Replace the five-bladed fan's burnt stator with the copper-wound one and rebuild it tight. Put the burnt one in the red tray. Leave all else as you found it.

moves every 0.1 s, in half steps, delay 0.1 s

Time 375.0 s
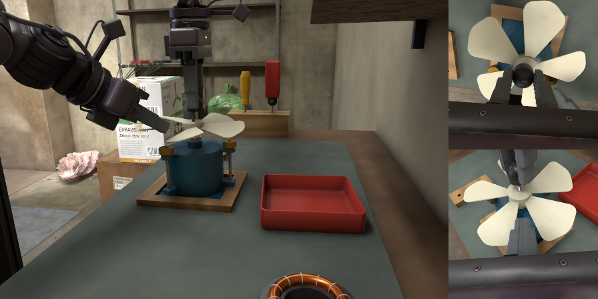C517 R472531401559559555568500427000e397449308 L486525414500600500484500401028e474433485

R512474514477506526540 L555506586
R515484520476506527540 L559520590500502500500
R518490519476506527540 L556532587
R518494516475506529527 L553538582e491504541
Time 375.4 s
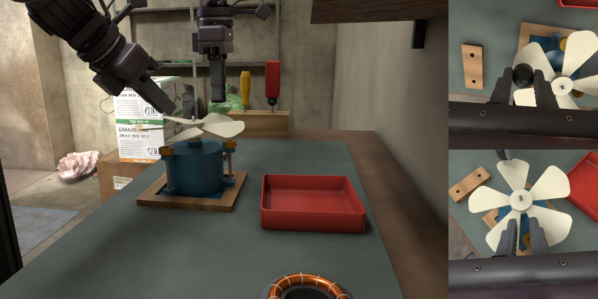C517 R475526404548577542565500424031e410446312 L498527433500600500484500401028e473434499

R515496517475506529500 L551548578
R514496518475506529500 L549556574498502499500
R514498518477506530500 L541566568
R515502520477508530500 L537574560
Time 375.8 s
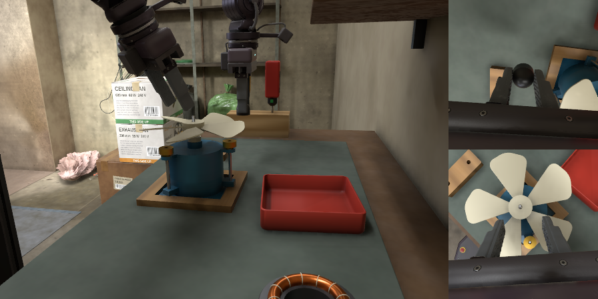C517 R479525407531592524561500421050e430444326 L510539449500600499483499402028e471438504

R515506517477508530500e574484594 L528584545
R512508517479506530500e566474595 L518584529501502498500
R509512512481506528500e554470590 L507570513
R505518507481504524500e542474586 L500552503
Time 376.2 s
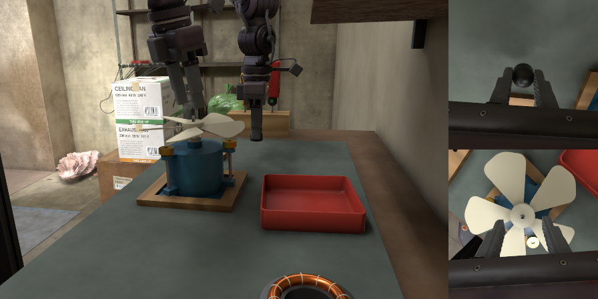C517 R483527411510599507557500418050e444439346 L516558459500600500482500402028e470447500

R499522502489502514500e524482557 L497534498
R496524499496502505500e509500527 L494520498500500500516
R495514496e505506514 L496508499
R497504498500500500500 L495502496
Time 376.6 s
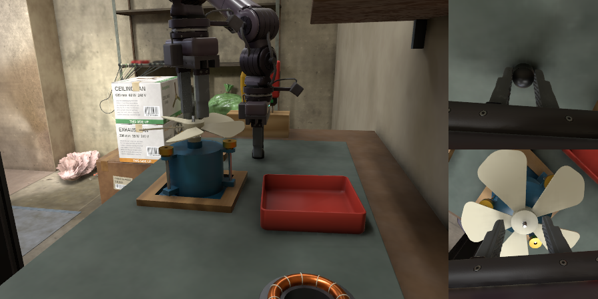C517 R484532412500600500555500417050e447437353 L516565459500600500482500402028e469450497

hold
hold
hold
hold
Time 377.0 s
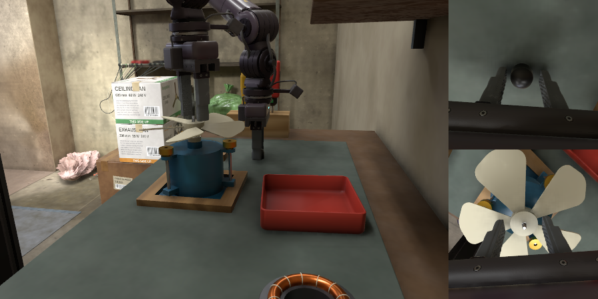C517 R484532412500600500555500417050e447437354 L516566458500600500482500402044e469451496

hold
hold
hold
R497498498
R497498495 L497498498
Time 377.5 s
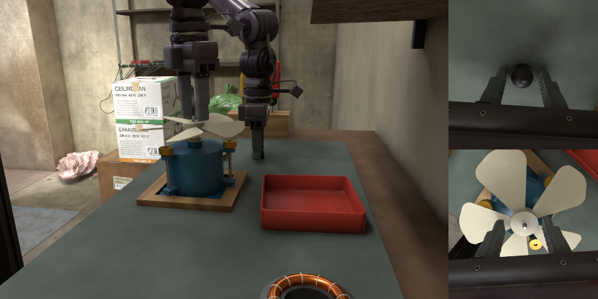C517 R484532412500600500555500417050e447437354 L516566458500600500482500402044e469451496

L495498496
hold
L496496499
hold
R497500498 L497494500500502500500
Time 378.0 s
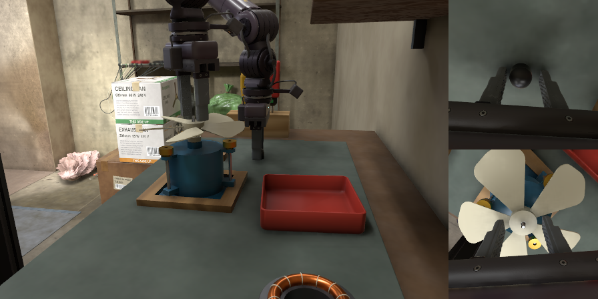C517 R483532412500600500555500417050e447437353 L516565458500600500482500402044e469451496

R495508496 L497484500500510500500
R495514496500500500460 L496468499501518498493
R495510496500500500460 L492452501501526498500
R496504499500500500460 L488444506500532500500e508458522
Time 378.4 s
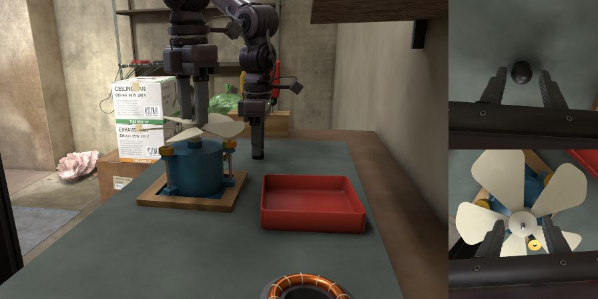C517 R483534411500600500555500417050e447438353 L516562458500600500474500403044e470448498

L483442512500534500500e506454528
R497498500500500500460 L476444517500536500500
L471448521500536500500
L470448519500534500500
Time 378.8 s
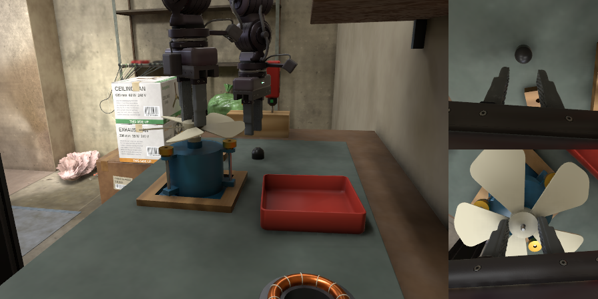C517 R483534411500600500555500417039e447438353 L512548461501600499447500415037e470436510

R497498498 L470448519502534501500
L470450519502536501500
L470456519500532500500
L474460517500528500500
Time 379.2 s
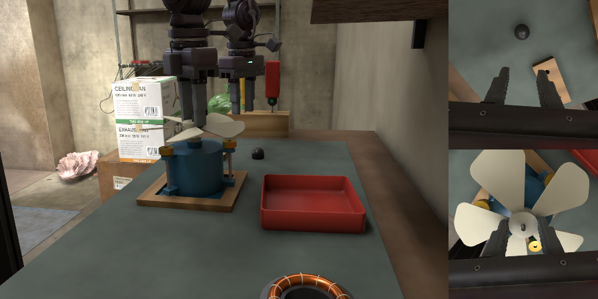C517 R483534411500600500555500417039e447438353 L506538466501600500426500432037e467428519

L480470512500522500500e495476513
L487480507500514500500
L492488504
hold
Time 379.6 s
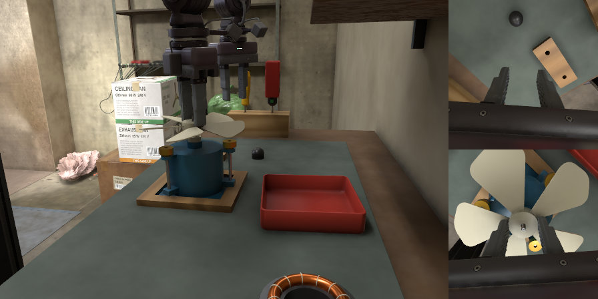C517 R483534411500600499555500417039e447438353 L503532469501600499417500444037e465424522

L497498498502500501500
hold
L497498498500500500500
R497494498 L497498498
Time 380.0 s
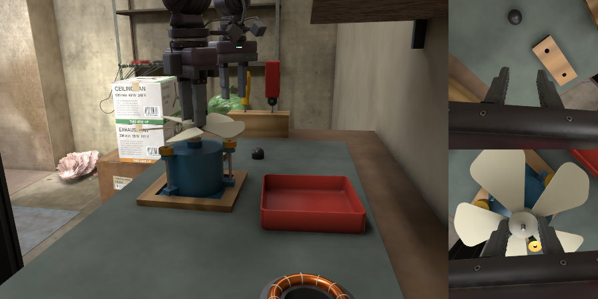C517 R483534411500600500555500417039e447438353 L503532469500600500417500444037e466424522

R496474499 L493498489500508500500
R497452498e504468495 L484500478500518500500
R493440487e501460486 L479500466500526500500
R487442475e494466472 L474500459500530500500
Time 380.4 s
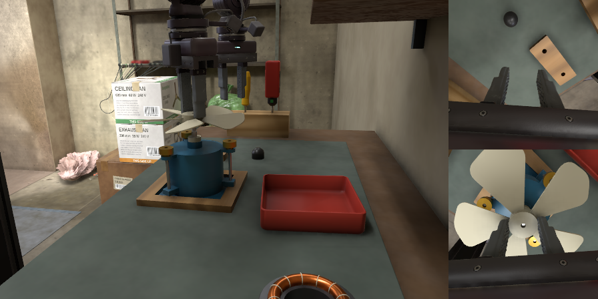C517 R483527411500600499555499417039e447432351 L501532466500600499413500452037e467424519

R477462449e483478451 L472500455501532498500
R468486424e469488430 L473502453501534498500
R464506410 L473502453500534500500
R465518409 L472502455500534500500
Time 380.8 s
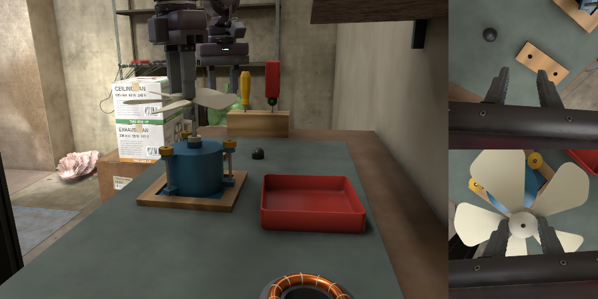C517 R478521398500600500555500417039e440429336 L495533456500600500403500475037e470424513

R464526410 L471504457500534500500
R462532412 L472504458500534500500
R464536413 L473504456500534500500e515498458
R464538413 L473506456500534500500e513500454
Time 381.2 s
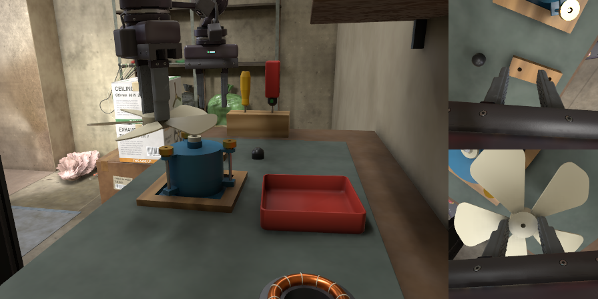C517 R470528378500600500555500417039e428431322 L489534446500600500400500502037e472424505

R465542414 L472506458500534500500e512500459
R466544417 L472506458500534500500
R467546418 L475506457498534499500
R468548421e454504471 L475510460498534499500
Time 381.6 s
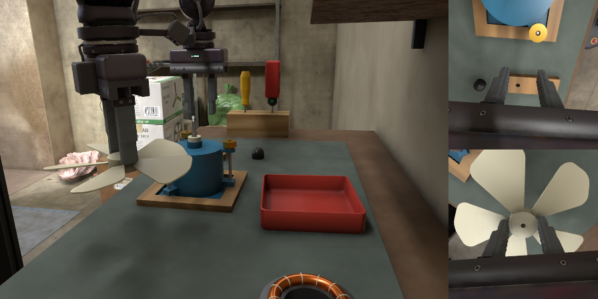C517 R464536361500600500555500417039e418433314 L484535438500600500403500525037e474424498

R469552423 L474514462500534500500
R471554427 L477516464500532500500
R473560438 L483522476500528500500
R477560449 L490528490500524500500
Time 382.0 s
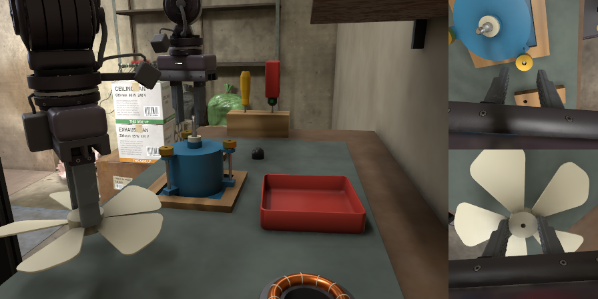C517 R457548344500600500555500417039e408435308 L479538428500600500413500549037e475426489

R487552472 L496524499500520500500
R495542491 L499518502498518499500
R499528502 L499508504498530499500e500510497
R498518503500500500511 L499500504500548500500e500504497
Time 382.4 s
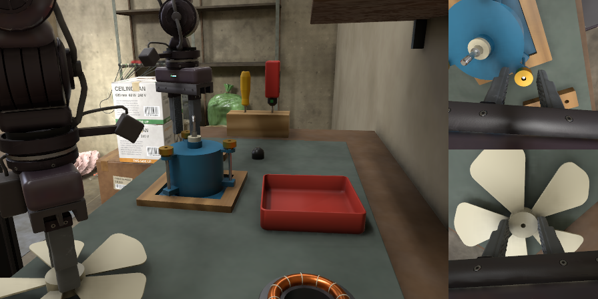C517 R453561336500600500555500417039e406440308 L478544426500600500422500563037e475428486

R498508503 L498498503500570500500e501500493
R497502500e509500505 L497500500500590500500e502498494
L497498500500598500500e500502497
L499498502500598500500e500498497
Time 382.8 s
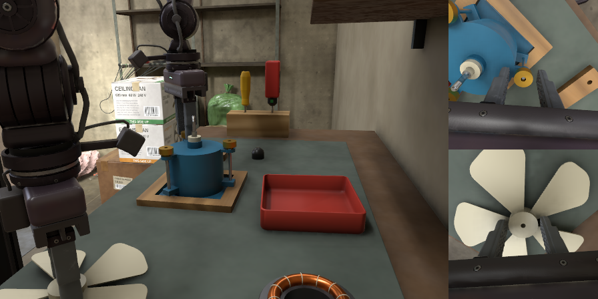C517 R453563336500600500555500417049e408441309 L478544427500600500473500596037e475428485

L500500503500598500500e500500497
L499498502498598499500e500504500
L498498503498598499500e500500500
L498498503500598500500e500500497
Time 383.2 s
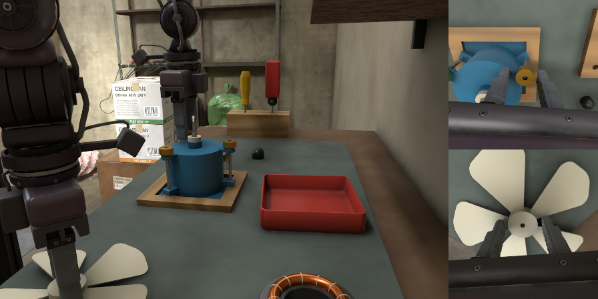C517 R453564336500600500555500417049e408441309 L478544427500600500546500589037e475428485

L499498502500598500500e501502493
L499500502500598500500e500502497
L499498502500600500500e499508504
L499498502500598500500e500502497
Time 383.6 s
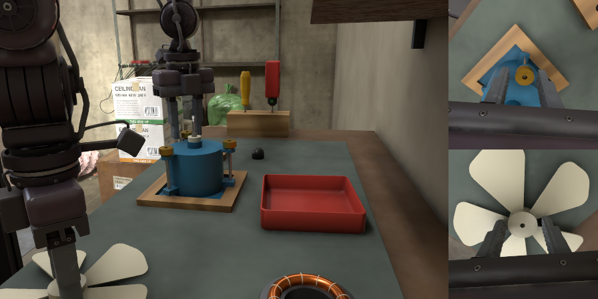C517 R454563336500600500555500417049e408441309 L478544427500600500595500532037e475429486

L498500503500598500500e500500497
L498498503498600499500e500502500
L498498503498598499500e500498500
L499500502500598500500e500504497
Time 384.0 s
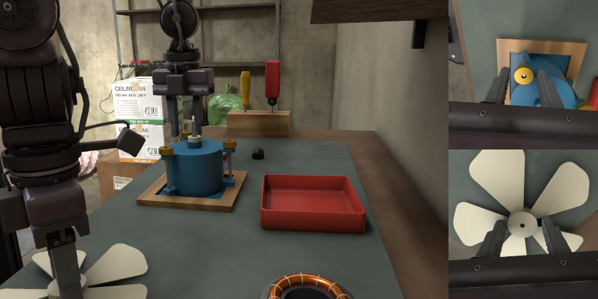C517 R454563336500600500555500417050e408441309 L478544427500600499591500458037e475428486

L499500502500598500500
L499498502500596500500
L498498503500580500500
L498498503500558500500
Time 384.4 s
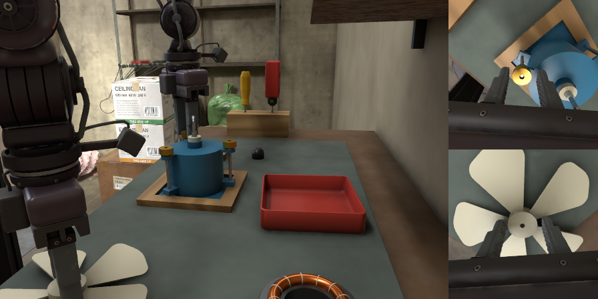C517 R454564336500600500555500417050e407441309 L478544427500600500540500408037e475425483

L498498503500532500500
hold
hold
hold
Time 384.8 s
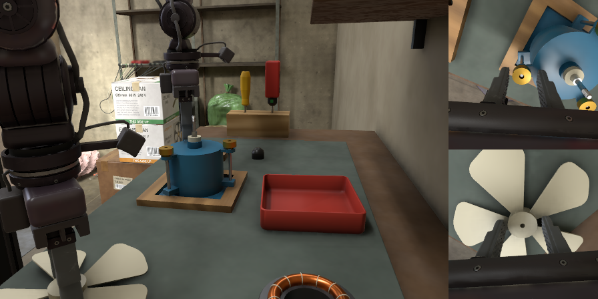C517 R454564336500600500555500417050e407441309 L478544427500600500520500402037e475423482

hold
R498500503
R498500506 L499500504
L501502506
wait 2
R499498504 L498498503
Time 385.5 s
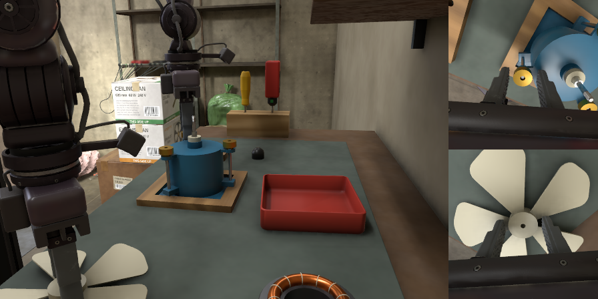C517 R454564336500600500555500417050e408441309 L478544427500600500520500402037e475424482

R499496504500500500487 L498498503500500500463
R499480504500504500500
R499462507501512498500 L498496503500498497500
R500452516501522498500 L498496503500494497500
